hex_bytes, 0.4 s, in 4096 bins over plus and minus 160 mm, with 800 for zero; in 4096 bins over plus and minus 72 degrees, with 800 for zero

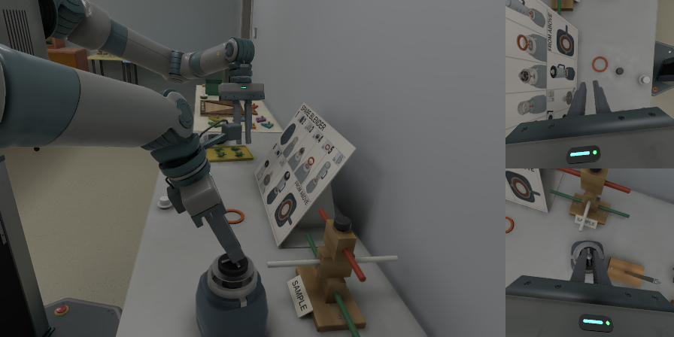R -10 367 462, 41 90 12, 29 -1 -96, 14. L -7 337 939, 10 95 -29, -95 0 -30, 18. Base. Camera 550, 3 42 91, 100 -6 0

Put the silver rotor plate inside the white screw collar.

7CB7EF86A8067FC803EF3800800800800800800DC6800800800
